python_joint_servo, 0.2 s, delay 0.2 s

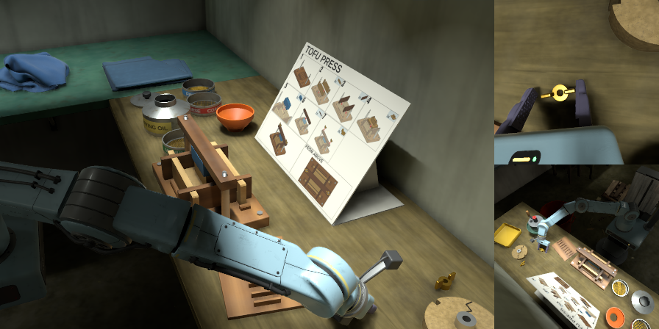R joints 52 75 34 49 -4 43 101, 717 -420 19, 66 16 -74, 24 -97 0, 64. Torso joints 505. Camera 310 -851 669, 32 78 -54, 92 -38 0
arm.servo_j([0.910, 1.308, 0.591, 0.848, -0.073, 0.758, 1.767])
arm.gripper.move(0.064)
torso.move(0.505)

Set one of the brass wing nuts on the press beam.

arm.gripper.move(0.021)
